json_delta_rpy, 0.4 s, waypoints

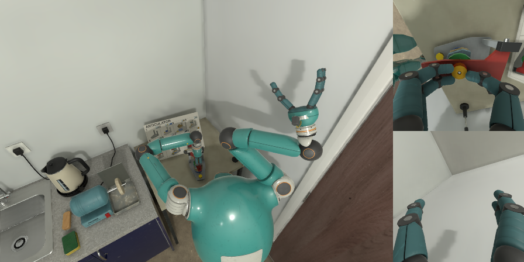R 128 -207 1682, 63 14 77, -56 -61 56, 126, tips 0 -75 146, 12 74 147, -12 74 147. L 386 103 969, 0 0 -100, 100 1 0, 18, tips 0 21 130, 12 -16 131, -12 -13 131. Base. Camera -383 168 2045, 69 -6 -72, -14 -99 -5

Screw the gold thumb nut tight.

{"right": {"position": {"x": 1.4, "y": 0.1, "z": -0.2}, "rotation": {"roll": -0.1, "pitch": 0.4, "yaw": 0.2}, "index": {"index_x": 0.0, "index_y": -0.1, "index_z": 0.0}, "middle": {"middle_x": 0.0, "middle_y": -0.1, "middle_z": 0.0}}, "left": {"position": {"x": 0.2, "y": -0.1, "z": -3.8}, "rotation": {"roll": 0.0, "pitch": 0.0, "yaw": -3.4}, "grip": 0.03, "thumb": {"thumb_x": 0.0, "thumb_y": -19.3, "thumb_z": -11.4}, "index": {"index_x": 0.0, "index_y": 18.7, "index_z": -10.4}, "middle": {"middle_x": 0.0, "middle_y": 14.5, "middle_z": -9.4}}, "base": {"forward": 0.1, "left": 0.0, "turn_left": 0.0}}
